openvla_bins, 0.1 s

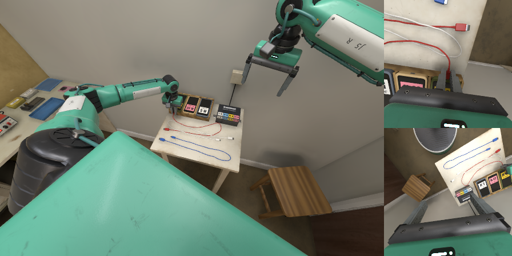R 231 -141 473, 0 60 80, -84 -44 33, 110. L -111 -100 892, 0 59 80, -96 -22 16, 11. Camera 1508, 0 -59 -81

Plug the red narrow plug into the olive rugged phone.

128 128 128 128 128 128 255 128 129 128 128 128 128 51
